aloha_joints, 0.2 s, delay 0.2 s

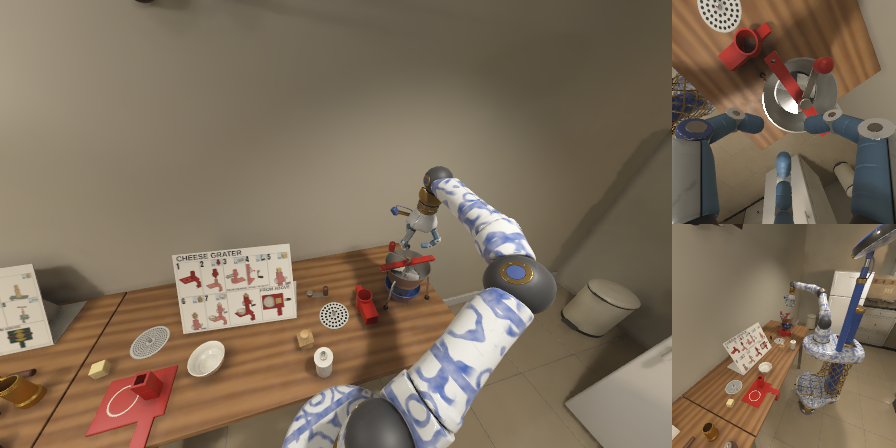R joints -87 -57 -95 73 -55 89 62, 396 -427 322, 11 -1 -99, 14 -99 3, 48, tips 0 -32 133, 28 16 133, -28 16 133. Torso joints 581. Base. Camera 15 107 823, 71 -42 -57, -51 -86 0
[-1.510, -0.989, -1.662, 1.277, -0.958, 1.548, 1.076, 0.34, 0.000, -0.032, 0.133, 0.028, 0.016, 0.133, -0.028, 0.016, 0.133, 0.581, 0.000, 0.000, 0.000]

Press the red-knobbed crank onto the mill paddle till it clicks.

[-1.488, -0.971, -1.645, 1.297, -0.935, 1.562, 1.083, 0.34, 0.000, -0.033, 0.133, 0.028, 0.016, 0.133, -0.028, 0.016, 0.133, 0.581, 0.000, 0.000, 0.000]
